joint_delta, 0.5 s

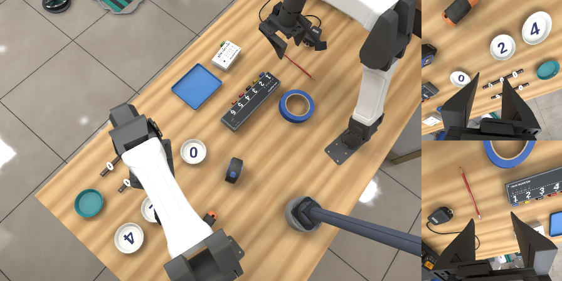R joints 1 27 73 82 90 -1, 397 -295 115, -4 -1 -100, -3 100 0, 75. L joints 9 5 95 80 90 -22, 310 277 138, -2 0 -100, 51 86 -1, 50. Camera 161 273 849, 21 -24 -95, -64 -77 5

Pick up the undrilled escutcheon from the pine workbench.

L461556466483503555488
